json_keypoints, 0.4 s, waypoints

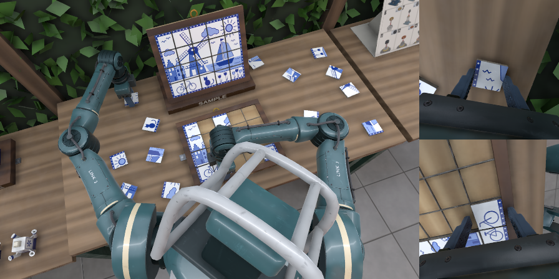R 307 31 33, 0 0 -100, -94 -35 -1, 69. L 589 400 19, 0 -1 -100, 97 24 -1, 54. Base. Camera 4 25 864, 43 6 -90, 5 -100 -4
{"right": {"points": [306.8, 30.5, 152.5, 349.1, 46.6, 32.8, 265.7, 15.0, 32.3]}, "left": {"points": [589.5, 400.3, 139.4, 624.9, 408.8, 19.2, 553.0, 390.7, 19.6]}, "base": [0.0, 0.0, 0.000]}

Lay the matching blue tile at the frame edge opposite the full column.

{"right": {"points": [316.4, -0.3, 177.0, 358.8, 15.8, 57.3, 275.4, -15.8, 56.8]}, "left": {"points": [568.1, 378.5, 175.9, 599.7, 389.1, 55.9, 537.3, 366.7, 55.8]}}
